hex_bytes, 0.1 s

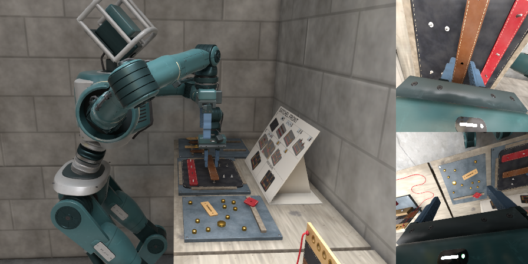R 24 255 945, 0 100 0, -7 0 100, 110. L 63 500 1301, 0 100 0, -100 0 -6, 31. Base. Camera 539, 0 27 96, 100 -2 0

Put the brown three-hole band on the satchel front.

800800800800800800000806802818800800800CEF800800800
